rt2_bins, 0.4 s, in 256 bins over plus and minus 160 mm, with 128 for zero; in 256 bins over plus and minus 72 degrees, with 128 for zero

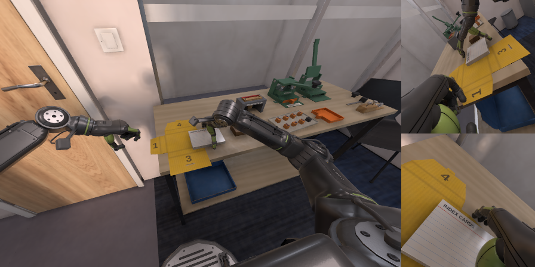R 517 -180 815, 0 0 -100, 100 -1 0, 96, tips 15 -26 115, 21 119 116, 4 120 117, -13 120 113, -28 117 93. L 524 145 849, 3 -24 -97, -22 94 -25, 22, tips 16 -21 106, 16 -73 108, 6 -44 74, -10 -40 66, -21 -39 60. Base. Camera 102 -23 1243, 70 -20 -68, -27 -96 0

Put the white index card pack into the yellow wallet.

0 129 127 127 128 128 128 0 128 128 128 128 127 129 128 127 129 128 127 129 128 128 129 128 128 128 128 128 128 196 128 128 128 128 128 128 128 128 128 128 128 128 128 128 128 128 128 128
